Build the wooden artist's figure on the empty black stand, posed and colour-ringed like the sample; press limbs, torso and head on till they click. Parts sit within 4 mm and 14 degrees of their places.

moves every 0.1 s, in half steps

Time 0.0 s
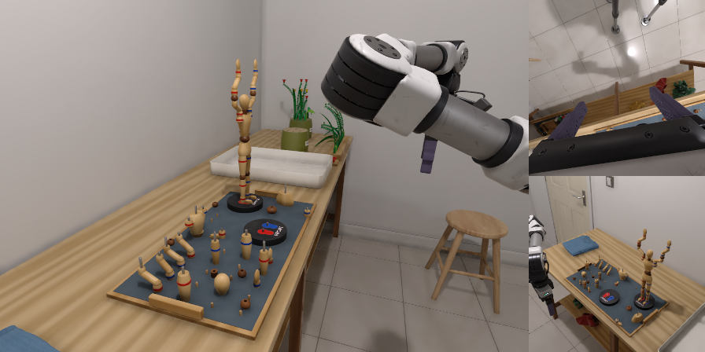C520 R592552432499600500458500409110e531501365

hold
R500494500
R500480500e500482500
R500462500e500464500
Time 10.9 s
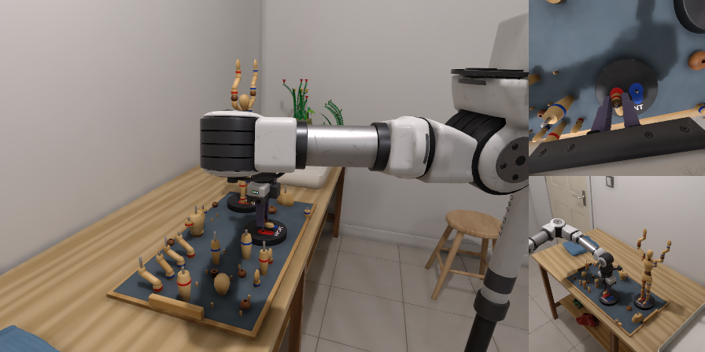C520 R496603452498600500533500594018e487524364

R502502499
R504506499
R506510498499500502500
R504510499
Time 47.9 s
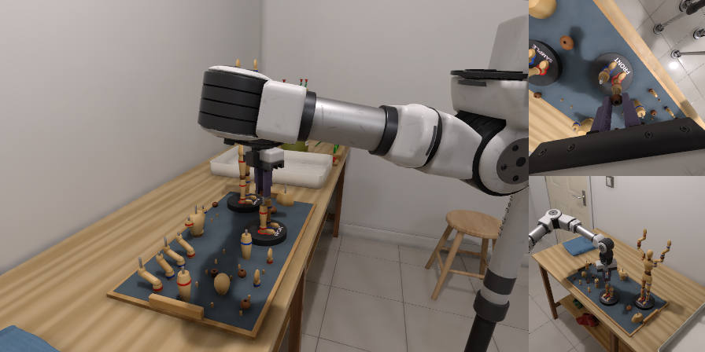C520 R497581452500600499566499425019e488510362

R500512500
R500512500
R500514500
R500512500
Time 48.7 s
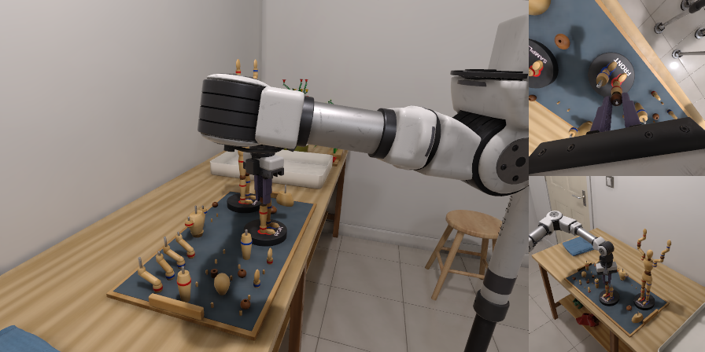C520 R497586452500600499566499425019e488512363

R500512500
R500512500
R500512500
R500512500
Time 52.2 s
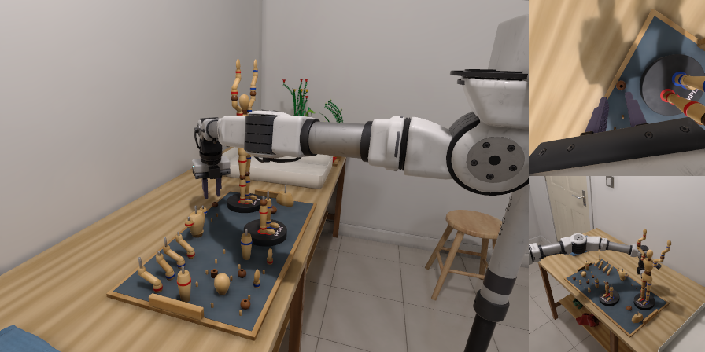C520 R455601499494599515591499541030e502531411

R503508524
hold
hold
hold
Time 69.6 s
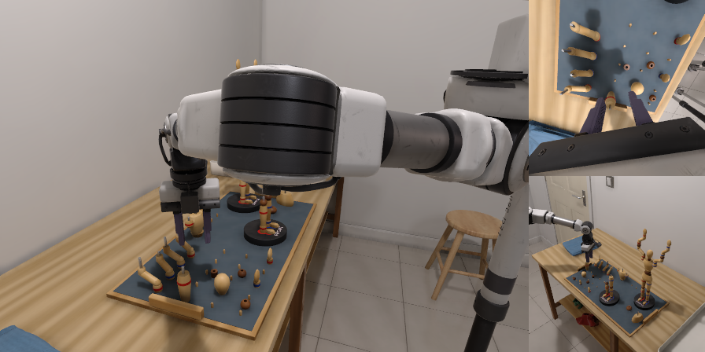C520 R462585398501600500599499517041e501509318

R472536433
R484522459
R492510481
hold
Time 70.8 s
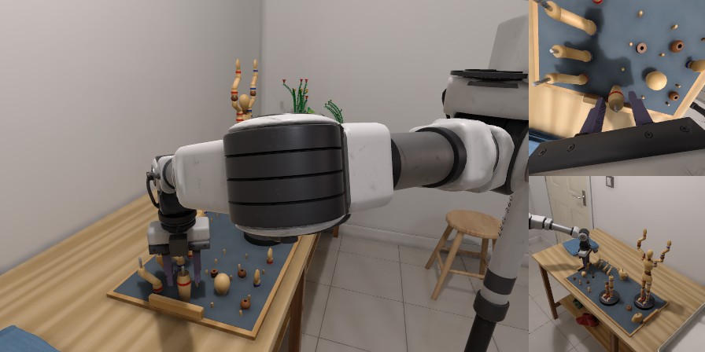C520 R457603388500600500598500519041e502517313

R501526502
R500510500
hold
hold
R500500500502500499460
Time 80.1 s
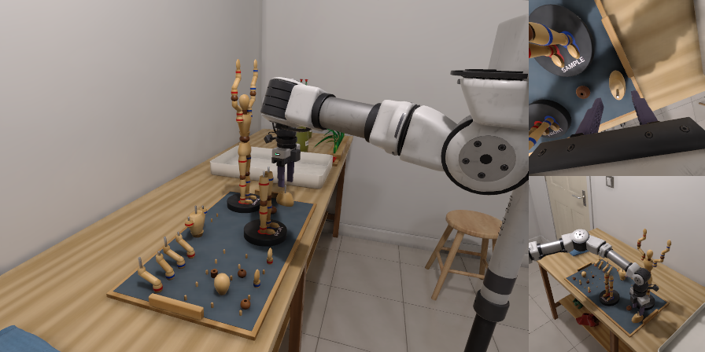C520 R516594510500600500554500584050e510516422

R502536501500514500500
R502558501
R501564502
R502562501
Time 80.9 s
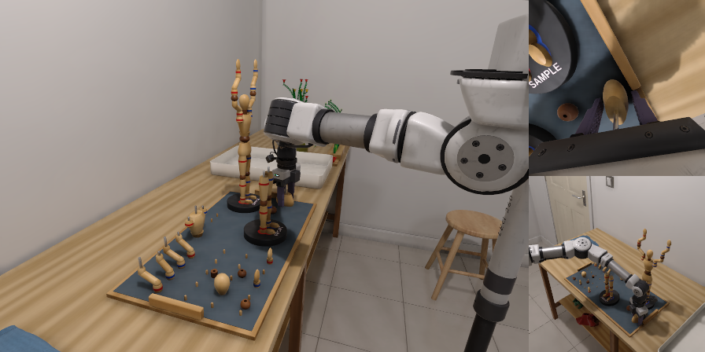C520 R517612510500600500559500581050e511527424

hold
R500500500
R498498501500500500460
R500498500500500500460
R500500500500500500460
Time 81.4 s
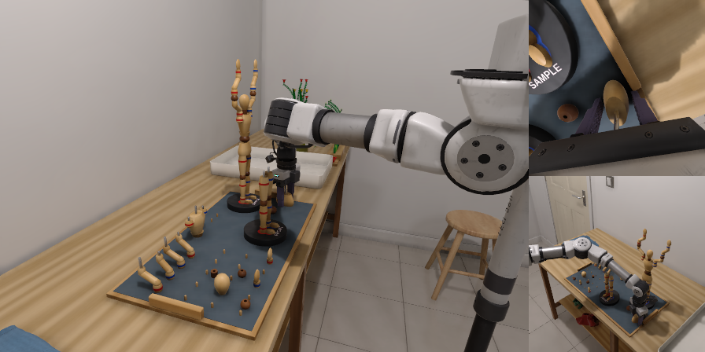C520 R517612510500600500559500581050e511527424

R500500500500500500460
R500500500500500500490
R500500500500500500490
R500500500500500500490
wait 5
R500484500
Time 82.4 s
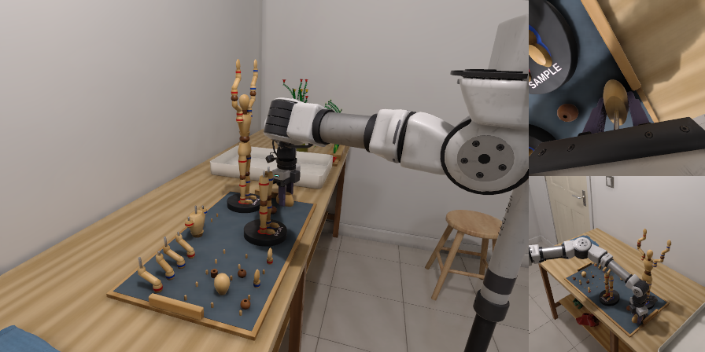C520 R517612510500600500559500581035e511527424

R500464500500502500500
R496446495502506499500
R495438485500510500500
R490430465500522500500
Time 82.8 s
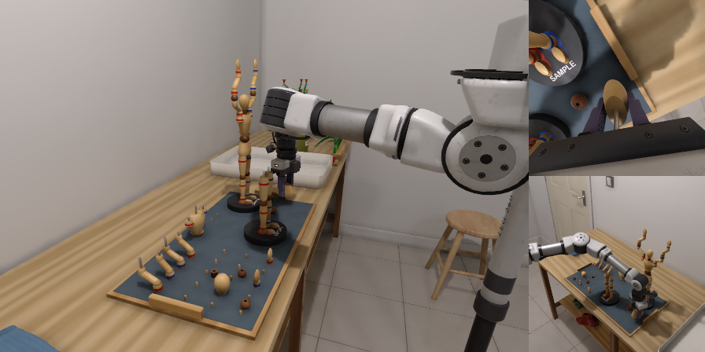C520 R516601508500600500563500578035e509521421

R486424446500534500500
R480416431499544498500
R477410428499548498500
R475408430499552498500
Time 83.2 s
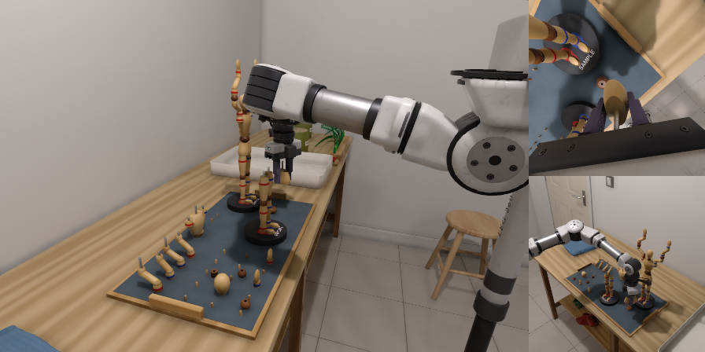C520 R513587497500600500581500559035e501510408

R476408434500556500500
R476408434500558500500
R476408432500558500500
R473414429498558499500
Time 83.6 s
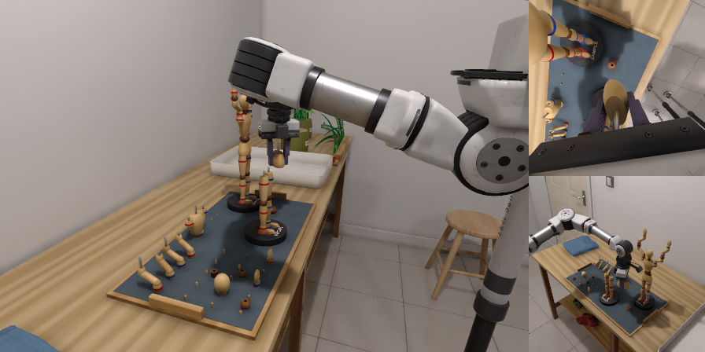C520 R508568483499600500597500523035e496500393

R471422423498556499500
R468438413498554501500
R468454405500552500500
R474482414500544500500
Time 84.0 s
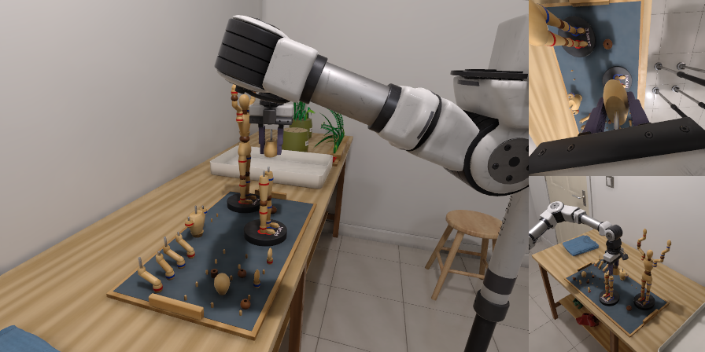C520 R502555463499600499598501481035e494494376

R480506431499534498500
R489528462498520499500
R495534485
R501526498500502500500
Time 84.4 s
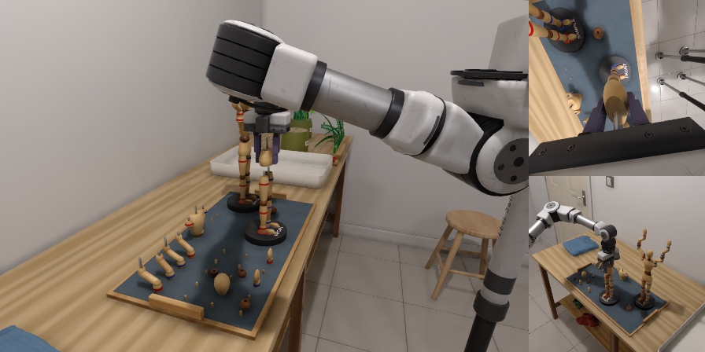C520 R500560456500600498595500469035e492497367

hold
hold
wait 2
R498502501
R498506499499498502500
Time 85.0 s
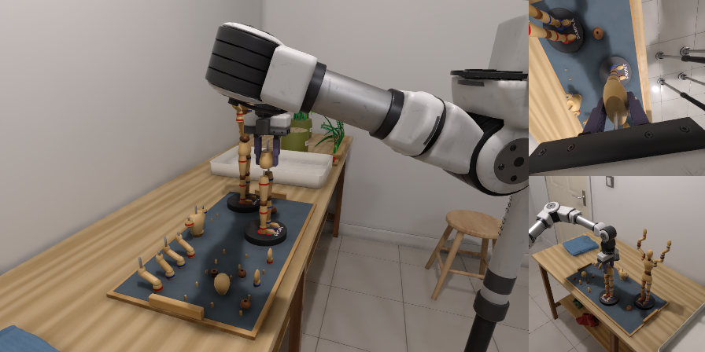C520 R500560456500600499595500469035e492497367

R495510497
R498512499
R498512499
R500512500
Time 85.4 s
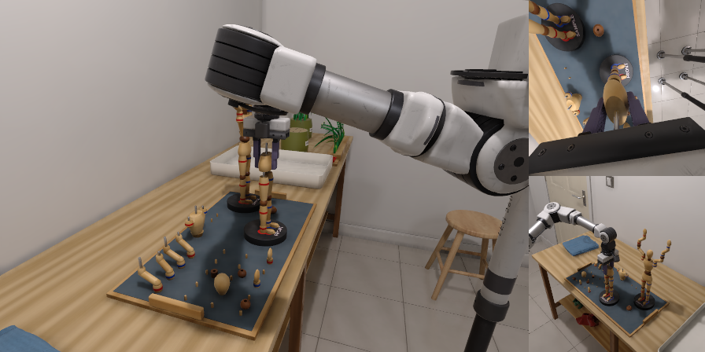C520 R499562456498600498595501470035e491498367

R500512500
R500512500
R500512500
R500512500
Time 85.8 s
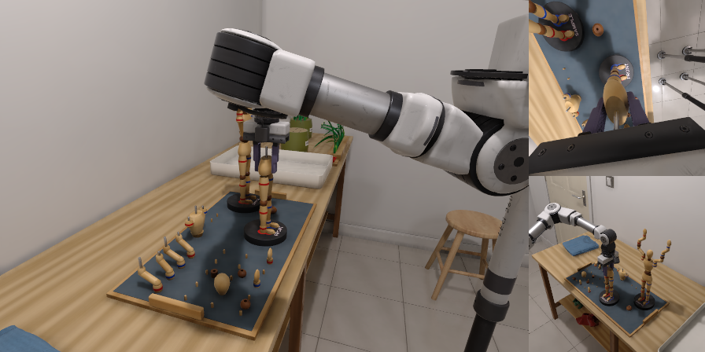C520 R499565456498600498595501470035e491499367

R500512500
R500512500
R502512499
R500500500
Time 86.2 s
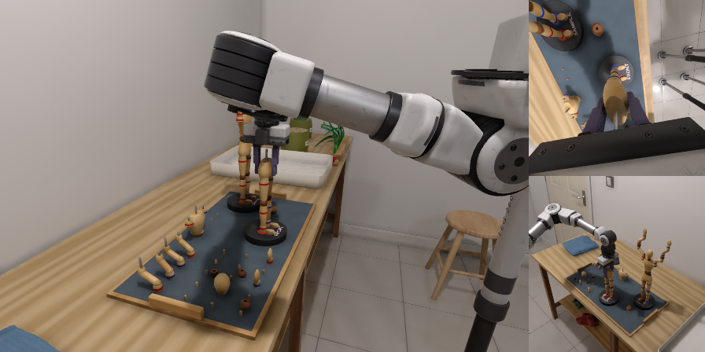C520 R499567456498600498595501470035e491500367

hold
hold
hold
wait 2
R500500500500500500511
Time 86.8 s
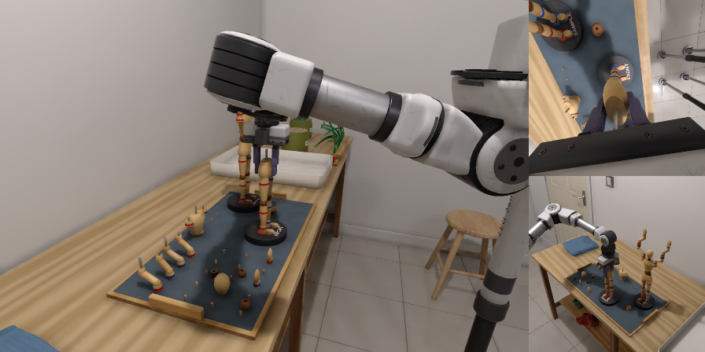C520 R499567456498600498595501470035e491500367

hold
hold
hold
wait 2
R500496500
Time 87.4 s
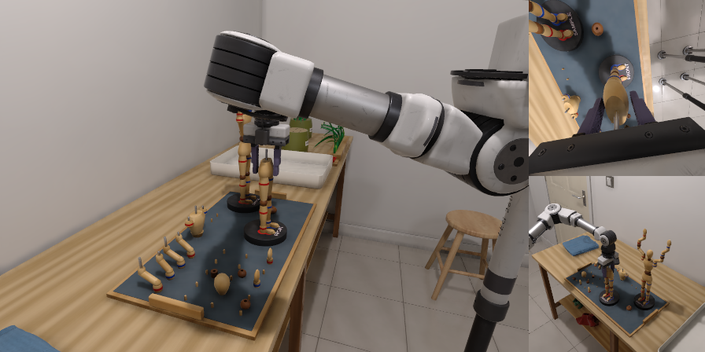C520 R499567456498600498595501470046e491500367

R500480500
R500460500
R500432500
R499420502501498502500
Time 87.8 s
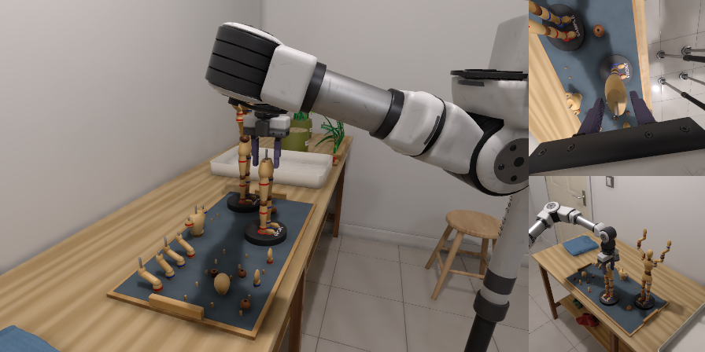C520 R499559456498600498595501469046e492496366

R502426508500488500500e506484507
R506448519500474500500e500502521
R513470538500456500500e502502541
R520488554500440500500
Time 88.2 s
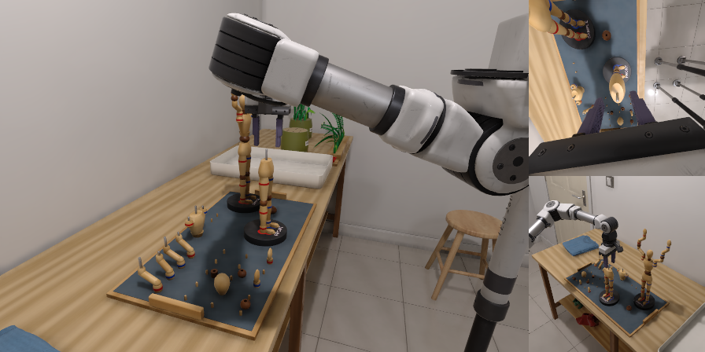C520 R500547460499600498599501486046e493494370

R528506559500428500500
R529522556500422500500e508504556
R528538546500420500500e505514546
R526546538500420500500
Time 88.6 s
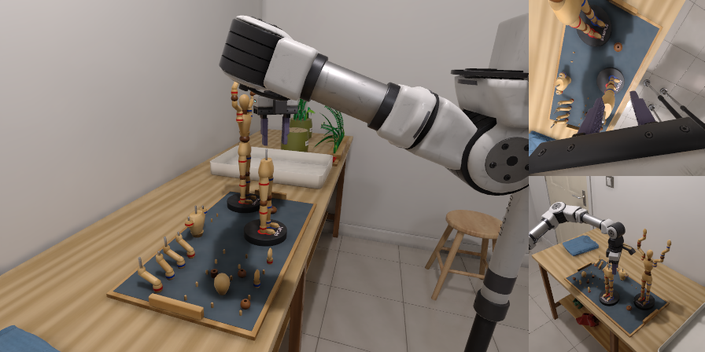C520 R505550470499600498595501531046e495494382

R521552529500420500500
R518554526502418499500
R513558523502418499500
R511560522500418500500
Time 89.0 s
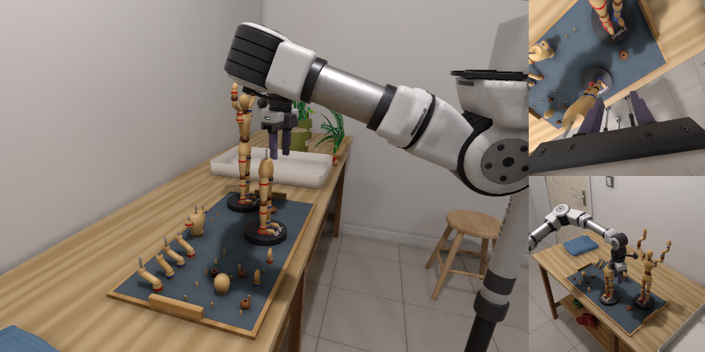C520 R509562476500600499558500581046e496496387

R504560522500418500500
R500558523500418500500
R495556525500420500500
R491558528498420501500
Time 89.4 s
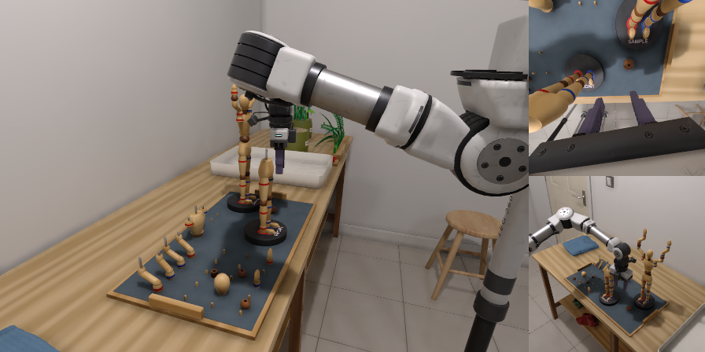C520 R509574481501600500506500600046e497498393

R488558531499420502500
R487560533499420502500
R485562534500422500500
R484566530500426500500
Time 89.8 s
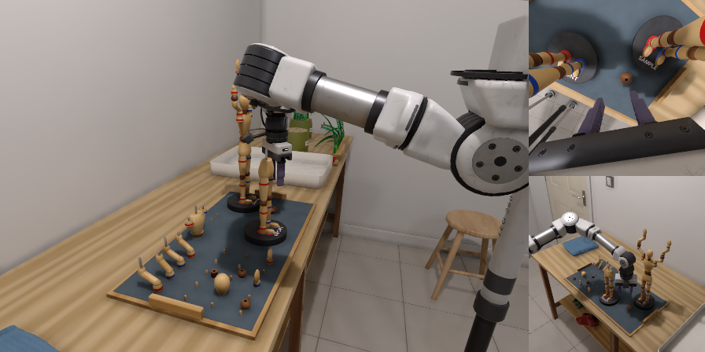C520 R507586488500600500452500588046e498503400

R486572525500430500500
R491572517498440501500
R497560509498454501500
R497542505501470502500
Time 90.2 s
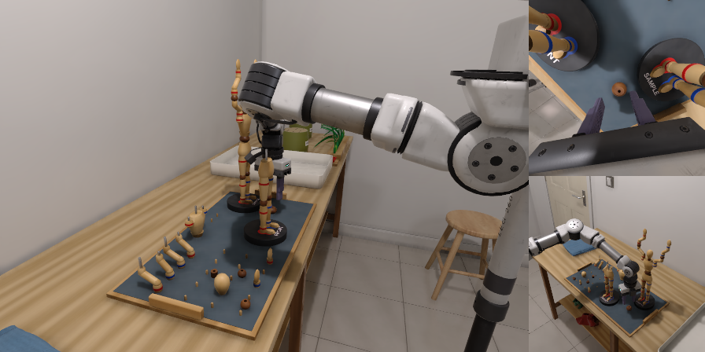C520 R504598491500600500423500563046e500510406

R501520502501486502500
hold
R500500500
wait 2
R499504502
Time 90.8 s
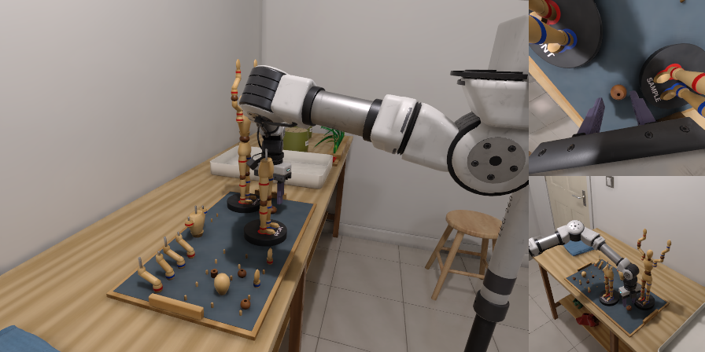C520 R504602492500600500417500556046e500511407

R500512508
R500518508
R502522506
R501528502
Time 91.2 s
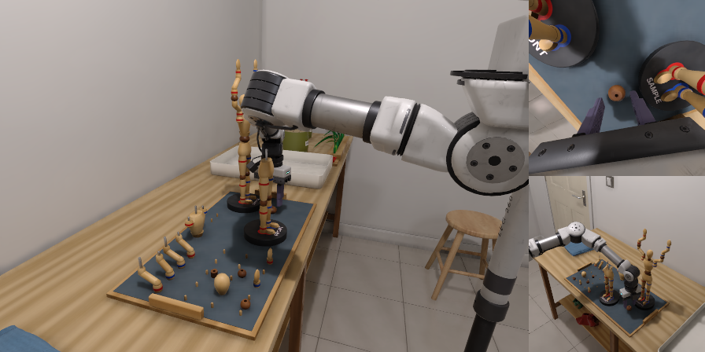C520 R504605493500600500417500556046e501514409

R501536502
R500534500
R500524500
R500512500
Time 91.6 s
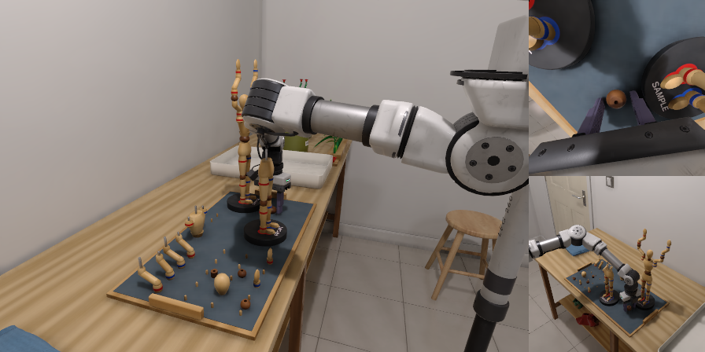C520 R504611493500600500417500556046e501517410

hold
hold
R500500500500500500460
R500498500500500500460
R500498500500500500460
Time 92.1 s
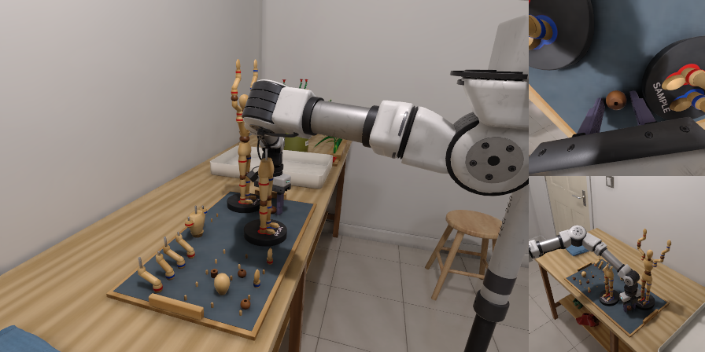C520 R504612493499600500417500556046e501518410

hold
hold
R500500500500500500464
hold
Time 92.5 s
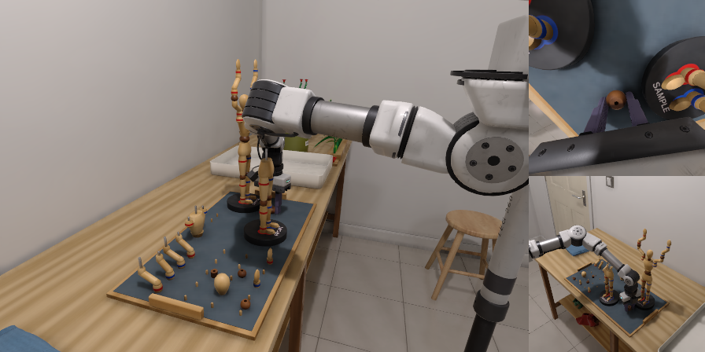C520 R504612493499600500417500556033e501518410

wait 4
R500482500
R499460498
R497424490
R494396481
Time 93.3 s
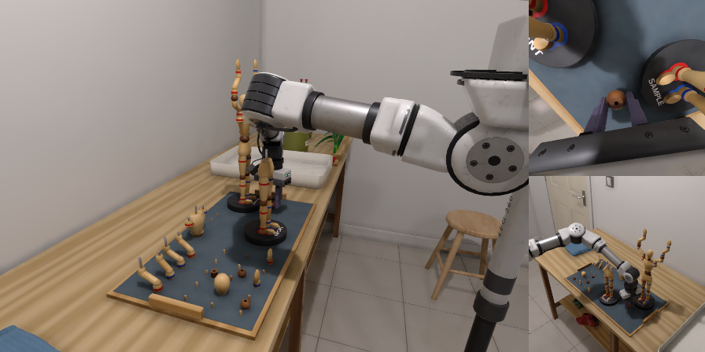C520 R504604492499600500417499556033e500513408

R491374463
R487368450
R485364450
R486360458e498434438
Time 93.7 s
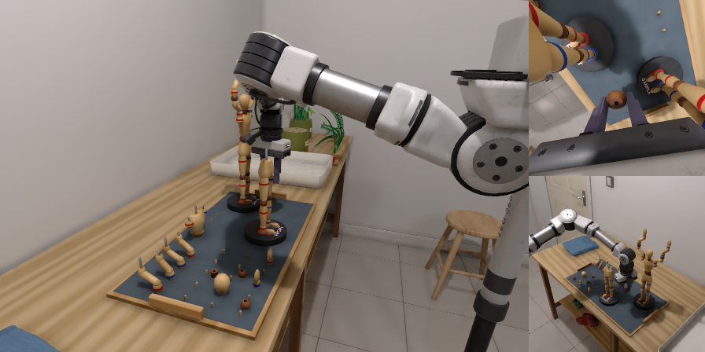C520 R502578484499600501417499556033e499496396

R488360460e491466440
R488364451e483490434
R487378429e479498421
R488398410e485484408
